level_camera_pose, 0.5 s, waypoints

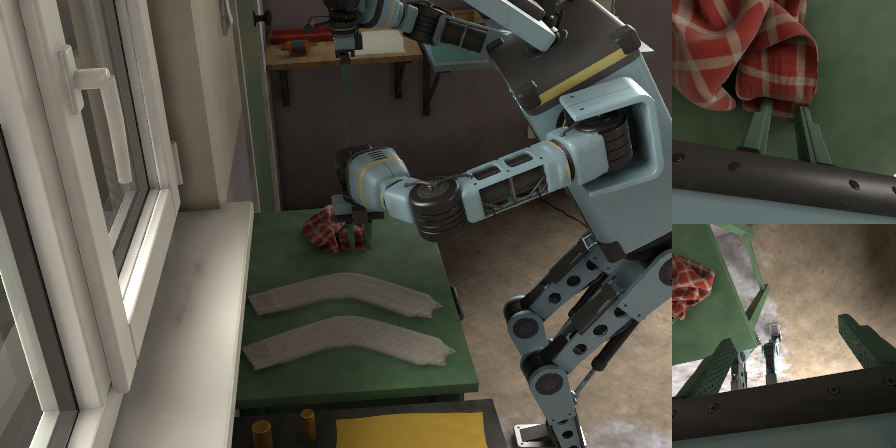R -12 667 1939, 0 100 0, -3 0 100, 110. L 2 938 1589, 0 100 2, 100 -1 7, 26. Base. Camera 1058, -3 49 87, 100 6 0
R497667735500600500497500600110 L500735647500600502600499507026 B500500500

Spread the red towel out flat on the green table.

L500736647501600503600499502008
